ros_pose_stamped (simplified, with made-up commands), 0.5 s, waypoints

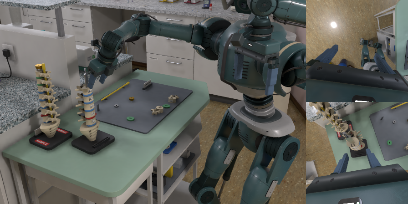R 567 -263 1092, 21 -43 -88, -90 -44 0, 53. L 323 335 1261, 0 0 -100, 0 -100 0, 110. Base. Camera 954 999 1639, -40 -80 -44, -89 46 -2
right_pose: {position: {x: 0.5669, y: -0.2625, z: 1.0919}, orientation: {x: 0.822, y: -0.514, z: 0.210, w: 0.129}}
right_gripper: {position: 0.0534}
left_pose: {position: {x: 0.3228, y: 0.3347, z: 1.2612}, orientation: {x: 1.000, y: 0.000, z: 0.000, w: 0.000}}
left_gripper: {position: 0.1100}
base: {forward: 0.0000, left: 0.0000, turn_left: 0.000}

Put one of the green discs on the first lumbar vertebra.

right_pose: {position: {x: 0.4870, y: -0.2960, z: 1.0386}, orientation: {x: 0.837, y: -0.489, z: 0.213, w: 0.123}}
right_gripper: {position: 0.0529}
left_pose: {position: {x: 0.3226, y: 0.3344, z: 1.2613}, orientation: {x: 1.000, y: 0.000, z: 0.000, w: 0.000}}
base: {forward: 0.0000, left: -0.0001, turn_left: 0.000}
